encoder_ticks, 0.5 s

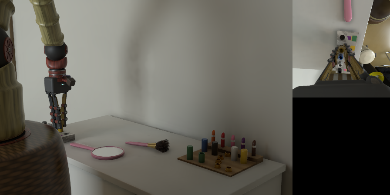R joints -45 33 33 75 -1 39 -52, 484 450 63, 0 -1 -100, -99 -13 0, 18. Torso joints 248. Base. Camera -308 -874 477, 67 71 -21, 73 -69 -1
1537,2423,2422,2906,2042,2489,1456,18,248,0,0,2048

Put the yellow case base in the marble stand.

1538,2430,2425,2904,2046,2479,1602,8,248,0,0,2048
